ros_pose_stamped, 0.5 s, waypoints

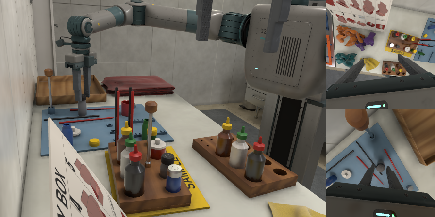R 610 -494 87, 0 0 -100, -88 -48 0, 44. L 651 202 389, 0 0 -100, 0 -100 0, 128. Base. Camera 1044 499 429, -61 -72 -34, -77 63 7
right_pose: {position: {x: 0.6096, y: -0.4937, z: 0.0873}, orientation: {x: 0.861, y: -0.509, z: -0.002, w: 0.000}}
right_gripper: {position: 0.0438}
left_pose: {position: {x: 0.6508, y: 0.2024, z: 0.3887}, orientation: {x: 1.000, y: 0.000, z: 0.000, w: 0.000}}
left_gripper: {position: 0.1280}
base: {forward: 0.0000, left: 0.0000, turn_left: 0.000}

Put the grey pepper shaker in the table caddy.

right_pose: {position: {x: 0.6083, y: -0.4958, z: 0.0874}, orientation: {x: 0.984, y: -0.176, z: -0.003, w: -0.001}}
right_gripper: {position: 0.0038}
left_pose: {position: {x: 0.6510, y: 0.2023, z: 0.3885}, orientation: {x: 1.000, y: 0.000, z: 0.000, w: 0.001}}
base: {forward: 0.0000, left: -0.0001, turn_left: 0.000}
